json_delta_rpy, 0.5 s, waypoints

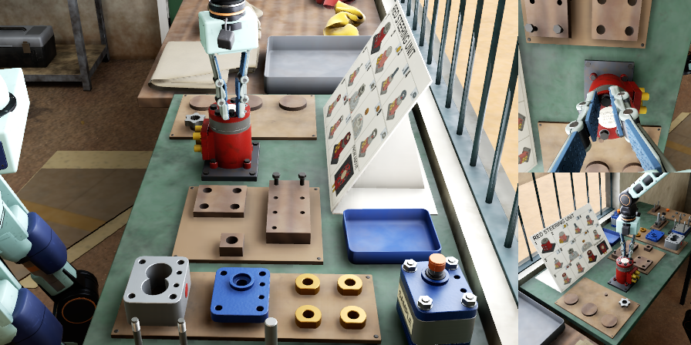R 485 15 968, 0 1 -100, -100 -5 0, 17. Base. Camera 314 -1095 1527, 16 83 -53, 98 -21 -2

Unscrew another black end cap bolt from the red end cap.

{"arm": {"position": {"x": 5.1, "y": 3.0, "z": 0.8}, "rotation": {"roll": -0.1, "pitch": -0.3, "yaw": 55.9}, "grip": 0.06}, "base": {"forward": -0.1, "left": 0.1, "turn_left": 0.0}}
